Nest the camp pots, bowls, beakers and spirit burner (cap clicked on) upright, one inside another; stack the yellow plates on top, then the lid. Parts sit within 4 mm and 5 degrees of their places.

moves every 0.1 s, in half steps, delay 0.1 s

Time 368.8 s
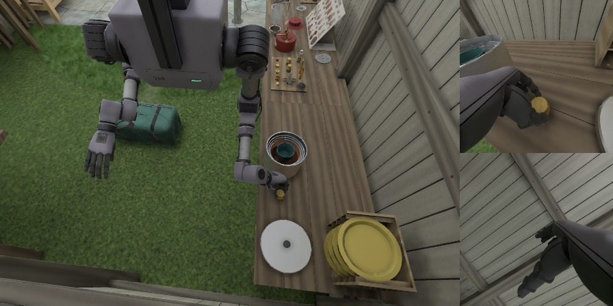C559 R375694352475583450517453413096t515488623i526605624m505606625r484606622l460602603e387656477 L554751346522592466422496438021t516480624i522432625m505456566r488458558l473461554e517684423

Lt500495499i499505499r500500501
Lt500498500i500502500r500500501
Lt500501500i500499500r500500499
Lr500500499
Lt500501500i500499500
Lt500501500
Lt500501500i500499500
Lt500504500i500496500
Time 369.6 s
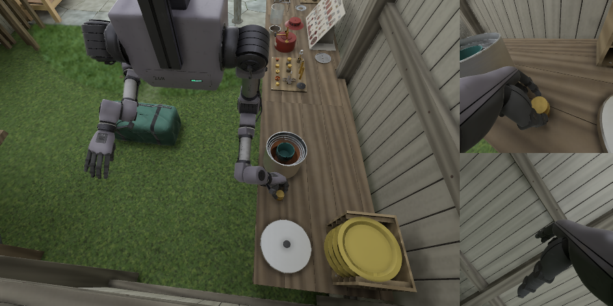C559 R375694352475583450517453413096t515488623i526605624m505606625r484606622l460602603e387656477 L554752346522592466422496438025t516482625i523430626m505456566r488458558l473461554e517684423

hold
Lt500501500i501496500m500501503r500501503l500501502
Lt499498500m500501505r500501505l500501504
Lm500500506r500501505l500501504
Lt500499500i500499500m500500504r500501504l500500503
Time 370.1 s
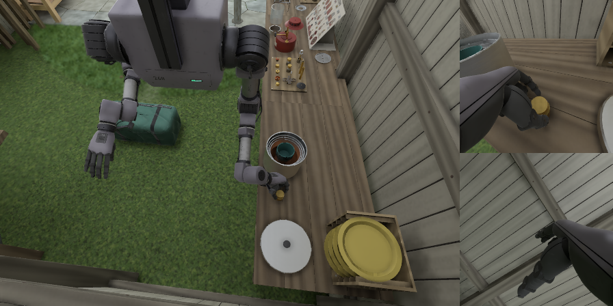C559 R375694352475583450517453413096t515488623i526605624m505606625r484606622l460602603e387656477 L554752346522592466422496438028t515484625i523425626m505457570r489459562l473462557e517684423

Lm500500503r500500503l500500502
Lr500500502
hold
hold
L500484500502502500500
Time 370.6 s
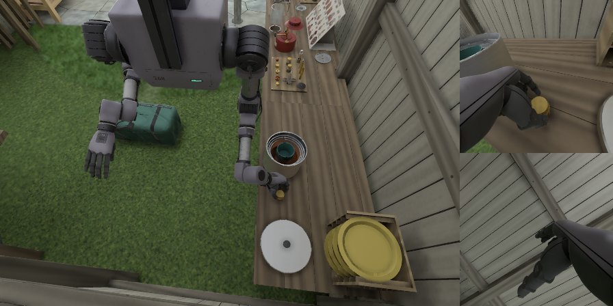C559 R375694352475583450517453413096t515488623i526605624m505606625r484606622l460602603e387656477 L554752346522592466422496438028t515483625i523425626m505456574r489460566l473462559e517684423

L502472500504504501500
L506478499507510503500
L510492498509514504500
L510498498511514504500
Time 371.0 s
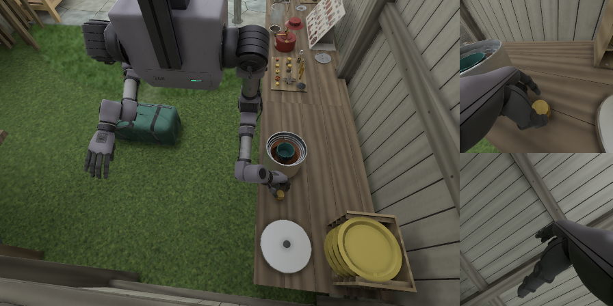C559 R375694352475583450517453413096t515488623i526606624m505606625r484606622l460602603e387656477 L555748346519593469419497442028t515483625i523425626m505456574r489460566l473462559e519684424

L508498498513514503500
L508498498513516503500
L510500500511516504500
L510500500511516504500
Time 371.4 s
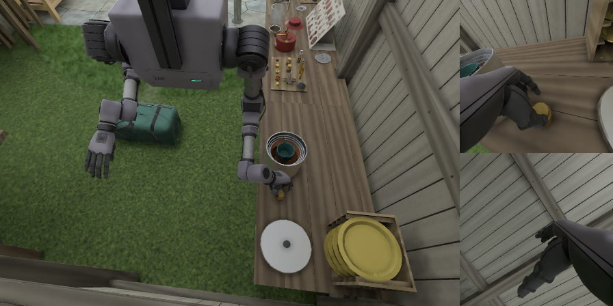C559 R375694352475583450517453413096t515488623i526605624m505606625r484606622l460602603e387656477 L557748346513596475413500451028t515483625i523425626m505456574r489460566l473462559e522683424

L508500498513514503500
L508500498513514503500
L508500498511516504500
L508500500511516504500
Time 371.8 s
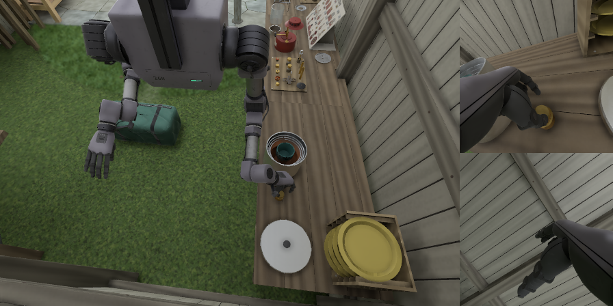C559 R375694352475583450517453413096t515488623i526606624m505606625r484606622l460602603e387656477 L558748346508598483408501461028t515483625i523425626m505456574r489460566l473462559e525683424

L510498500511516504500
L510498498513516505500
L508500498513514503500
L508500498511514504500
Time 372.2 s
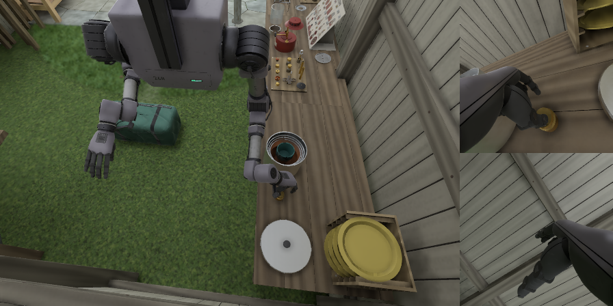C559 R375694352475583450517453413096t515488623i526605624m505606625r484606622l460602603e387656477 L560748346504600491404501472028t515483625i523425626m505456574r489460566l473462559e528683423

L508500498511516504500
L508502498511514504500
L506508499509510502500
L504516499504506501500
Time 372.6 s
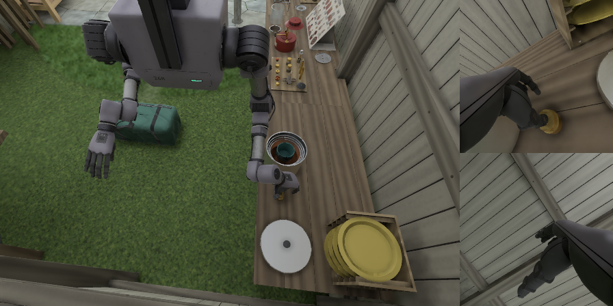C559 R375694352475583450517453413096t515488623i526605624m505606625r484606622l460602603e387656477 L561749346501600499402500482028t515483625i523424626m505456574r489460566l473462559e531683422

L500522500t500499500
L498530502
L497538507
L496538509t504497501
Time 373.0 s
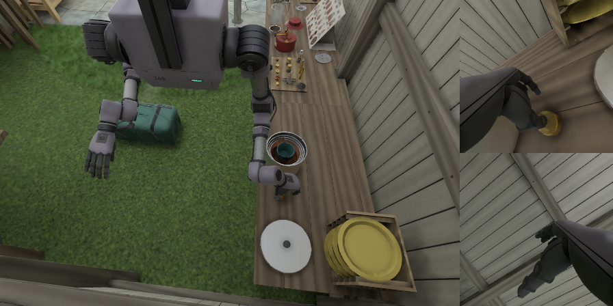C559 R376694352475583450517453413096t515488623i526606624m505606625r484606622l460602603e388655477 L562750345499600499401499485029t511485624i523424626m505456574r489460566l473462559e532682422

L494534511
L492524512t506496501
L494512511t507496502
L496504509
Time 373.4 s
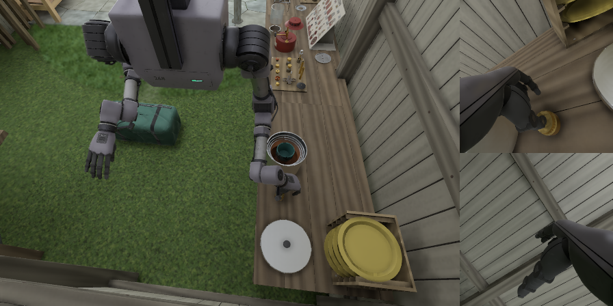C559 R376694352475583450517453413096t515488623i526606624m505606625r484606622l460602603e388656477 L562750345497600499401497485028t513483624i523424626m505456574r489460566l473462559e532682422

L497500505t505497501
L490492502
L482484500501498494500t502499500i500499500
L467484499501498494500t498503500i500498500
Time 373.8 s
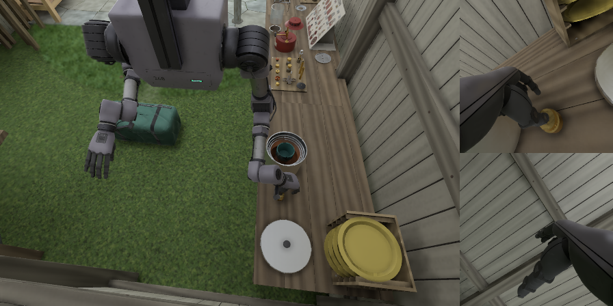C559 R375694352475583450517453413096t515488623i526605624m505606625r484606622l460602603e387656477 L560748346500600500401500484025t519481625i523424626m505456574r489460566l473462559e529683422

L461488498501500494500t497504499
L471494498t497503499
hold
Lt499501500
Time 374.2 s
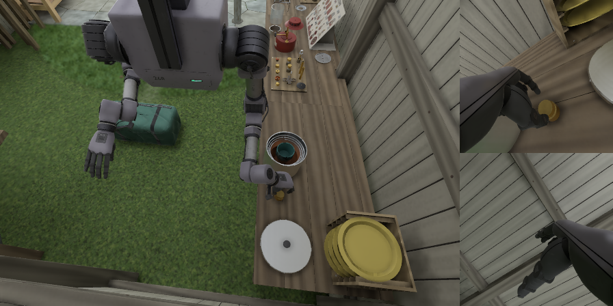C559 R375694352475583450517453413096t515488623i526606624m505606625r484606622l460602603e387656477 L554746346503600500401503484029t516484624i523423626m505456574r489460566l473462559e523684422

L502500500
L500502500
L500514500
L500528502502498500500
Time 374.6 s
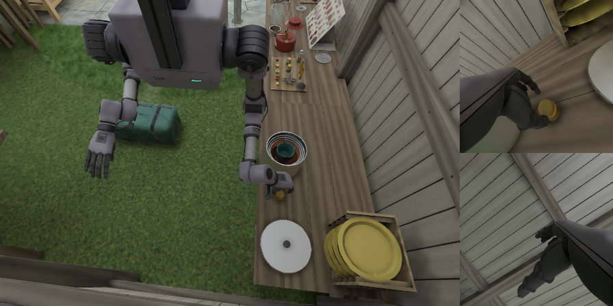C559 R375694352475583450517453413096t515488623i526605624m505606625r484606622l460602603e387656477 L554746346503600500401503484030t515485624i523423626m505456574r489460566l473462559e523684422

L498532502
L498528500
L500516500
L500506500
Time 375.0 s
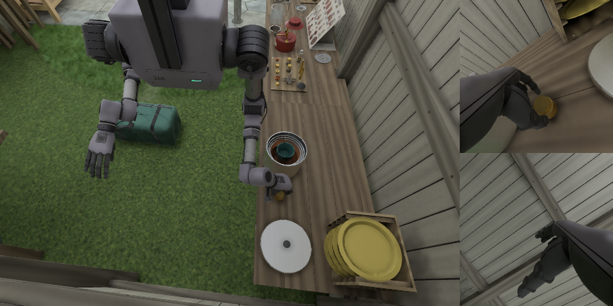C559 R375694352475583450517453413096t515488623i526605624m505606625r484606622l460602603e387656477 L554752346503600501401503483030t515485624i523423626m505456574r489460566l473462559e522685420

hold
Lt500498500i500502500
Lt500495500i500506500
Lt500491500i499509500
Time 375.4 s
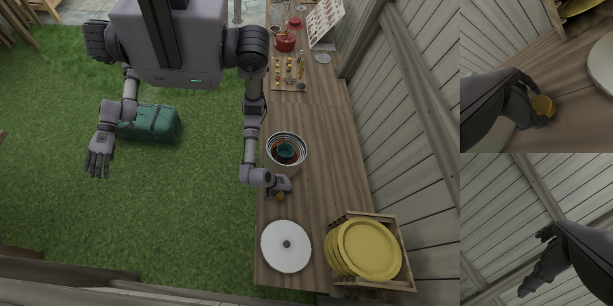C559 R375694352475583450517453413096t515488623i526606624m505606625r484606622l460602603e387656477 L554753346503600501401503483027t515483624i523425626m505456574r489460566l473462559e522685420

Lt500489500i499510500
Lt500489500i499508500
Lt501498499i500504498
Lt501495498i499509497m500500498r500500498l500500498
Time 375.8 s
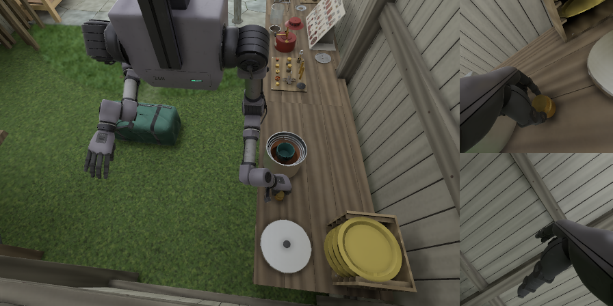C559 R375694352475583450517453413096t515488623i526606624m505606625r484606622l460602603e387656477 L554753346503600501401503483020t514478625i523429626m505456574r489460566l473462559e522685420

Lt502491497i499512496m500500497r500500497
Lt501489498m500500497r500500497l500500497
Lt501488498m500500497r500500497
L502496500t502488498m500500497r500500497l500500498
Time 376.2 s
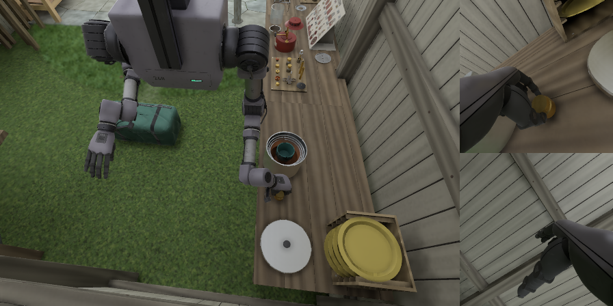C559 R375694352475583450517453413096t515488623i526605624m505606625r484606622l460602603e387656477 L554753346503600501401503483020t514479624i522431625m505456570r489460562l473462556e522685420

L502474500m500500497r500500497l500500498
L500450500
L496422501500504500500i499511498m500500497r500499497l500499498
L493402504500508500500
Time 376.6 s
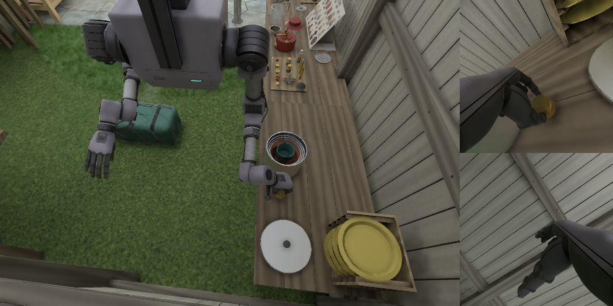C559 R375694352475583450517453413096t515488623i526606624m505606625r484606622l460602603e387656477 L554743346503600501401503484020t514478624i522431625m505456567r488459559l473462554e523684423

L488392509500514500500m500500497r500499498l500499498
L482392512500518502500
L475396516500524502500m500499498r500499499l500499498
L473406516500528500500
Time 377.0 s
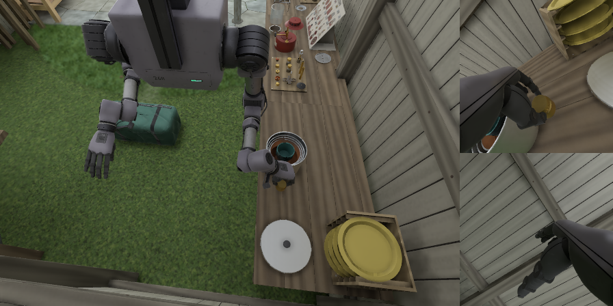C559 R375694352475583450517453413096t515488623i526606624m505606625r484606622l460602603e387656477 L550720348502600500400502497020t514478624i522431626m505456564r488458557l472461552e521682429

L474424514500524500500
L482446510500516500500
L491472504500508500500
hold
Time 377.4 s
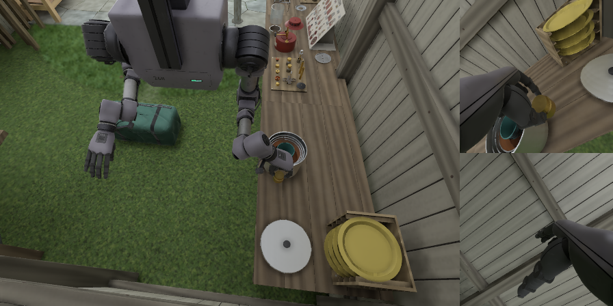C559 R375694352475583450517453413096t515488623i526605624m505606625r484606622l460602603e387656477 L546708351502600500401502510020t514478624i522431626m505455563r488458556l472460551e515681432

hold
hold
hold
B499500501
B495500511
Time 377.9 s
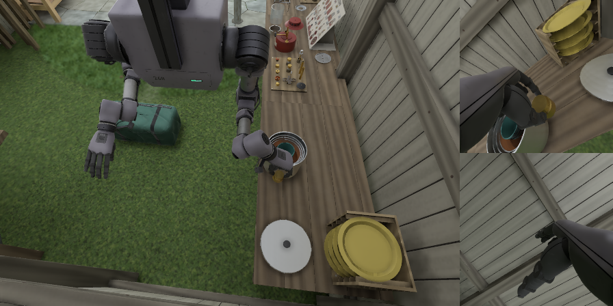C559 R375694352475583450517453413096t515488623i526605624m505606625r484606622l460602603e387656477 L546709351502600500401502510020t514478624i522431626m505455563r488458556l472460551e515681432

B488501527
L501500504 B480502545
B474503557
B472503563
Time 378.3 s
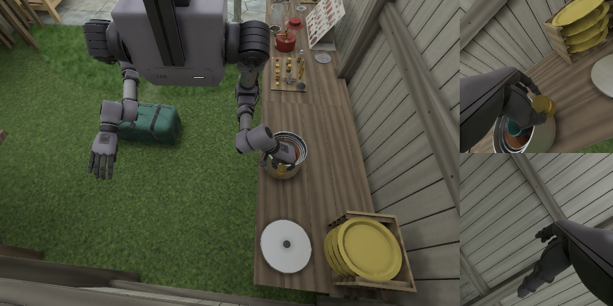C559 R382694351480583448525453415096t515488623i526606624m505606625r484606622l460602603e382656475 L553709365502600500400502501020t514478624i522431626m505455563r488458556l472460551e514681446

B473503561
B478502550
B486502532
B495501513
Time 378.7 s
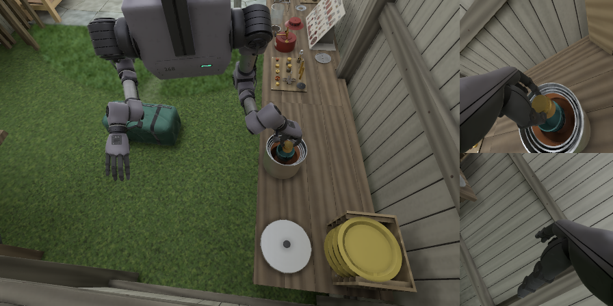C559 R396694350489583446538453420096t515488623i526606624m505606625r484606622l460602603e376656473 L562709392502600500401502484020t514478624i522431626m505455563r488458556l472460551e510681463

hold
hold
hold
hold
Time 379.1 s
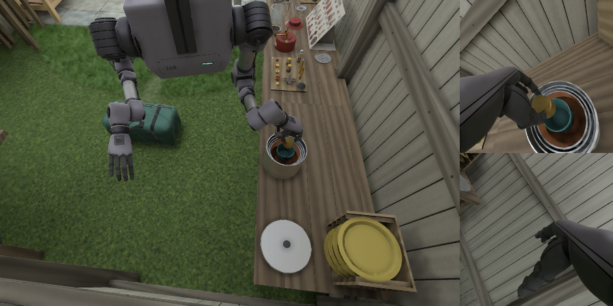C559 R397694349489583445539453421096t515488623i526605624m505606625r484606622l460602603e376656473 L562709393502600500401502483020t514478624i522431626m505455563r488458556l472460551e510681463

hold
hold
hold
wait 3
L500520500
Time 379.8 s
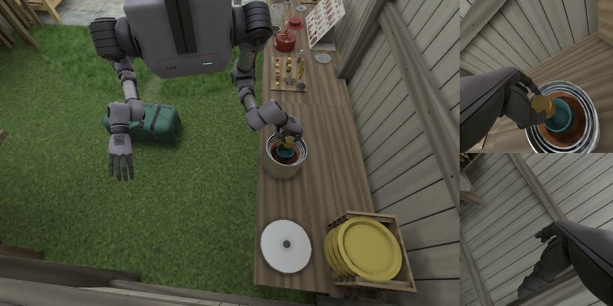C559 R397694350489583445539453421096t515488623i526605624m505606625r484606622l460602603e376656473 L562709393502600500401502483020t514478624i522431626m505455563r488458556l472460551e510681463

L500542502502500498500
L500562502
L500572502
L500570500
